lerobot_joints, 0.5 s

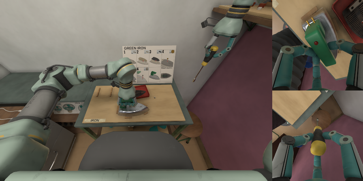R joints 129 39 -126 61 -101 120 -136, 559 -388 335, 0 0 -100, 34 -94 0, 25, tips 0 -19 145, 19 10 146, -18 10 146. L joints 83 21 -82 114 -133 121 50, 406 45 104, -4 0 -100, 100 -2 -4, 19, tips 0 33 134, 7 -7 128, -6 -7 129. Torso joints 385. Base. Camera 106 -2 558, 67 0 -75, 0 -100 0
{"right_j1.pos": 129.5, "right_j2.pos": 39.4, "right_j3.pos": -125.8, "right_j4.pos": 61.4, "right_j5.pos": -101.3, "right_j6.pos": 120.0, "right_j7.pos": -136.3, "right_grip.pos": 18, "right_thumb_x.pos": 0.0, "right_thumb_y.pos": -18.6, "right_thumb_z.pos": 144.5, "right_index_x.pos": 19.3, "right_index_y.pos": 10.4, "right_index_z.pos": 145.5, "right_middle_x.pos": -18.4, "right_middle_y.pos": 10.1, "right_middle_z.pos": 145.5, "left_j1.pos": 82.5, "left_j2.pos": 21.3, "left_j3.pos": -81.9, "left_j4.pos": 113.9, "left_j5.pos": -133.4, "left_j6.pos": 120.9, "left_j7.pos": 49.6, "left_grip.pos": 13, "left_thumb_x.pos": 0.0, "left_thumb_y.pos": 32.6, "left_thumb_z.pos": 134.2, "left_index_x.pos": 6.7, "left_index_y.pos": -7.3, "left_index_z.pos": 128.5, "left_middle_x.pos": -6.0, "left_middle_y.pos": -7.3, "left_middle_z.pos": 128.9, "t1.pos": 385.4, "forward.pos": 0.0, "left.pos": 0.0, "turn_left.pos": 0.0}

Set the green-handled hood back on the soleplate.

{"right_j1.pos": 129.5, "right_j2.pos": 39.3, "right_j3.pos": -125.8, "right_j4.pos": 61.3, "right_j5.pos": -101.3, "right_j6.pos": 120.0, "right_j7.pos": -136.4, "right_grip.pos": 7, "right_thumb_x.pos": 1.0, "right_thumb_y.pos": 2.4, "right_thumb_z.pos": 133.5, "right_index_x.pos": -19.8, "right_index_y.pos": -7.6, "right_index_z.pos": 114.5, "right_middle_x.pos": 17.6, "right_middle_y.pos": -6.9, "right_middle_z.pos": 119.5, "left_j1.pos": 82.3, "left_j2.pos": 21.3, "left_j3.pos": -82.1, "left_j4.pos": 113.8, "left_j5.pos": -133.6, "left_j6.pos": 120.7, "left_j7.pos": 49.6, "left_grip.pos": 15, "left_thumb_x.pos": 0.0, "left_thumb_y.pos": 35.1, "left_thumb_z.pos": 137.4, "left_index_x.pos": 8.7, "left_index_y.pos": -8.5, "left_index_z.pos": 128.4, "left_middle_x.pos": -8.0, "left_middle_y.pos": -8.5, "left_middle_z.pos": 128.9, "t1.pos": 385.4, "forward.pos": 0.1, "left.pos": -0.2, "turn_left.pos": 0.0}
